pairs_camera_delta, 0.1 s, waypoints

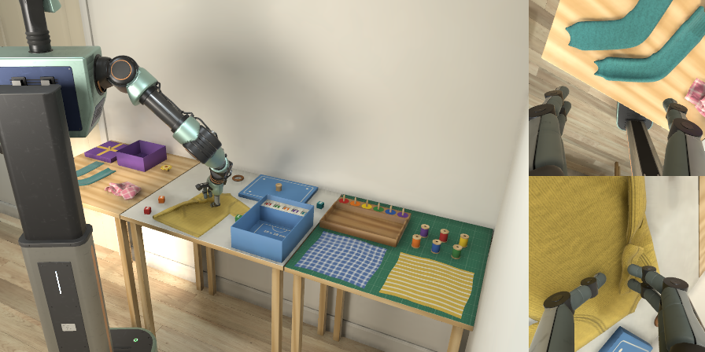R -225 99 2033, -26 59 77, -44 -78 45, 29, tips 0 -24 145, 12 23 146, -12 23 147. L -926 -84 2147, 0 90 44, 100 -1 3, 126, tips 0 75 145, 12 -74 147, -12 -74 147. Base. Camera 1819, 0 -90 -44

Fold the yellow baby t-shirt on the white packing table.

R: position x=-2 y=-3 z=-6 rotation rx=-0.5 ry=-0.4 rz=-0.3 grip=+7 thumb thumb_x=+0 thumb_y=-5 thumb_z=+0 index index_x=+0 index_y=+5 index_z=+0 middle middle_x=+0 middle_y=+5 middle_z=+0 | L: position x=+0 y=+0 z=+0 rotation rx=+0.1 ry=+0.0 rz=-0.1 | base forward=+0 left=-1 turn_left=+0.0
